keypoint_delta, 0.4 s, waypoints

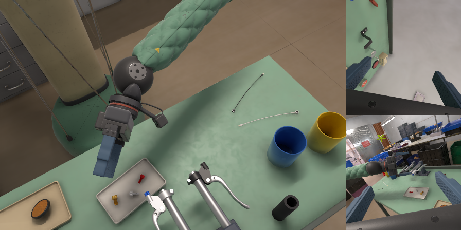R -529 452 308, 96 7 -27, -27 18 -95, 110. L -170 548 208, -26 27 -93, 13 -94 -31, 110. Camera 777, -5 85 52, 100 6 0

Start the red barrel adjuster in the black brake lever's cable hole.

R500500500500500500500500500 L508534515401519534561499482
